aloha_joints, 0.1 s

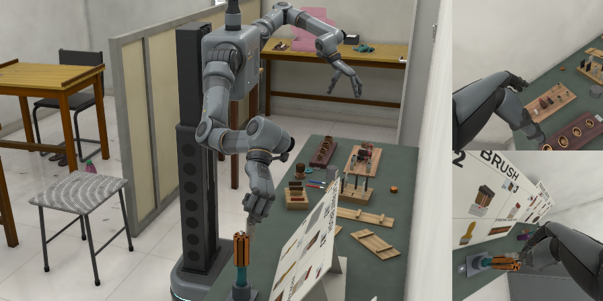R joints 3 48 38 76 3 -78 10, 329 -822 245, -35 -26 -90, 55 -83 3, 0, tips 23 40 123, 24 55 122, 6 44 75, -13 40 67. L joints 60 100 -63 126 -99 43 -137, 472 193 284, -3 -16 -99, -98 18 0, 96, tips 17 13 122, 29 -106 123, 6 -107 125, -18 -107 121. Torso joints 719. Base. Camera 583 -1856 885, -27 88 -39, 96 29 -1
[1.045, 1.751, -1.104, 2.207, -1.727, 0.745, -2.392, 1.00, 0.017, 0.013, 0.122, 0.029, -0.106, 0.123, 0.006, -0.107, 0.125, -0.018, -0.107, 0.121, 0.058, 0.839, 0.656, 1.332, 0.046, -1.363, 0.170, 0.00, 0.023, 0.040, 0.123, 0.024, 0.055, 0.122, 0.006, 0.044, 0.075, -0.013, 0.040, 0.067, 0.719, 0.000, 0.000, 0.000]

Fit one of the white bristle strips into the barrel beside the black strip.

[1.045, 1.752, -1.104, 2.207, -1.727, 0.745, -2.391, 1.00, 0.017, 0.013, 0.122, 0.029, -0.106, 0.124, 0.006, -0.107, 0.125, -0.018, -0.107, 0.121, 0.004, 0.819, 0.680, 1.383, 0.113, -1.312, 0.084, 0.00, 0.023, 0.046, 0.121, 0.024, 0.050, 0.121, 0.006, 0.044, 0.076, -0.013, 0.040, 0.068, 0.719, 0.000, 0.000, 0.000]
